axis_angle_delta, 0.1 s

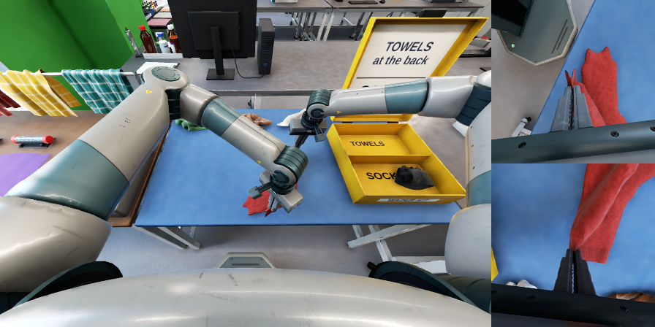R 633 -236 85, 20 0 -98, 1 100 0, 4. L 343 -100 85, 0 0 -100, 81 58 0, 4. Base. Head 0 54. Camera 129 -3 652, 58 0 -82, 0 -100 0

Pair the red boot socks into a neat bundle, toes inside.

right position: 1.3 2.0 -2.4; rotation: 0.40 -0.91 -0.13 0.2; gripper: 0.1
left position: 1.3 2.0 -2.3; rotation: 0.28 -0.87 0.42 0.1; gripper: 0.1
base: 0.0 0.0 0.0
